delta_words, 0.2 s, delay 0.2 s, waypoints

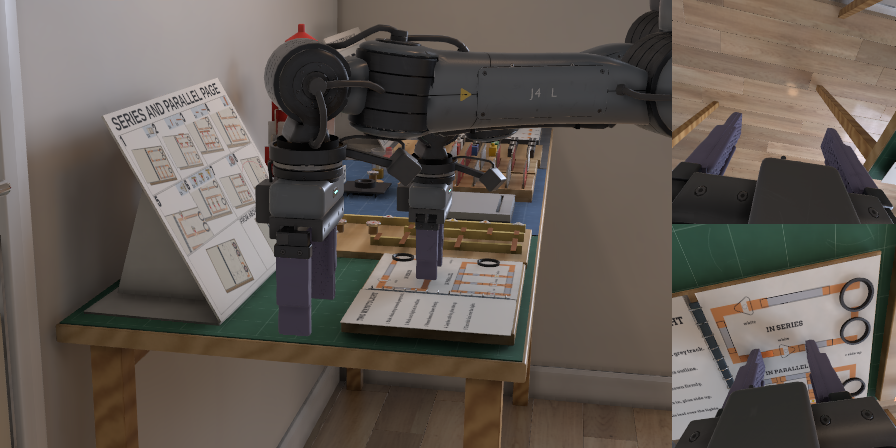R 133 426 1419, 1 100 3, 21 -3 98, 50. L -25 319 935, 0 100 0, 20 0 98, 94. Base. Camera 466, 0 25 97, 100 0 0

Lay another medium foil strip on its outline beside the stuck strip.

R right 10 up 10 away 50 L right 0 B500500501
